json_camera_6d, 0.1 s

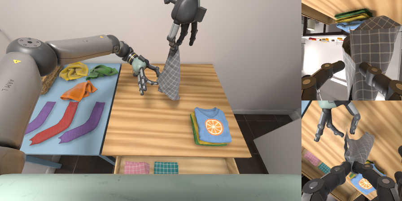R 90 -204 453, -13 58 81, 71 -52 49, 0, tips 0 -9 146, 23 78 145, 0 7 148, -23 78 145. L 33 -102 609, 76 65 -1, 57 -66 49, 21, tips 0 21 145, 23 -103 129, 0 -19 146, -23 -103 129. Base. Head 0 54. Camera 1444, 0 -58 -82
{"right": {"position": [0.090, -0.204, 0.453], "rotation": [-0.696, -0.633, 0.338, 0.706, -0.516, 0.485], "gripper": 0.000, "thumb": [0.000, -0.009, 0.146], "index": [0.023, 0.078, 0.145], "middle": [0.000, 0.007, 0.148], "ring": [-0.023, 0.078, 0.145]}, "left": {"position": [0.033, -0.102, 0.609], "rotation": [-0.312, 0.372, 0.874, 0.572, -0.661, 0.485], "gripper": 0.021, "thumb": [0.000, 0.021, 0.145], "index": [0.023, -0.103, 0.129], "middle": [0.000, -0.019, 0.146], "ring": [-0.023, -0.103, 0.129]}, "base": [0.000, 0.000, 0.000], "head": [0.001, 0.950]}

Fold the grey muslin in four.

{"right": {"position": [0.090, -0.204, 0.453], "rotation": [-0.696, -0.633, 0.339, 0.705, -0.517, 0.485], "gripper": 0.000, "thumb": [0.000, 0.002, 0.141], "index": [0.023, 0.078, 0.145], "middle": [0.000, -0.011, 0.140], "ring": [-0.023, 0.078, 0.145]}, "left": {"position": [0.033, -0.102, 0.609], "rotation": [-0.313, 0.372, 0.874, 0.572, -0.661, 0.486], "gripper": 0.014, "thumb": [0.000, 0.017, 0.145], "index": [0.023, -0.103, 0.129], "middle": [0.000, -0.014, 0.146], "ring": [-0.023, -0.102, 0.130]}, "base": [0.000, 0.000, 0.000], "head": [0.003, 0.950]}
